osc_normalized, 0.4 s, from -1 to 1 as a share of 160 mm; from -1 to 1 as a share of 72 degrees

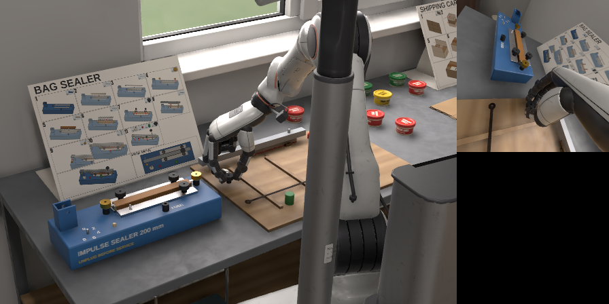R 600 -16 46, 0 0 -100, 43 90 0, 14, tips 22 49 176, 34 84 178, 9 83 178, -14 57 88, -30 57 79. Base. Camera -729 631 887, 80 -39 -47, -43 -90 1

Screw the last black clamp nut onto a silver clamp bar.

[-0.002, 0.001, 0.131, 0.000, 0.000, 0.000, 1.00, 0.000, 0.000, 0.000, 0.000, 0.000, 0.000, 0.001, -0.007, -0.001, -0.003, 0.007, -0.026, -0.005, 0.009, -0.026, 0.000, 0.000, 0.000]
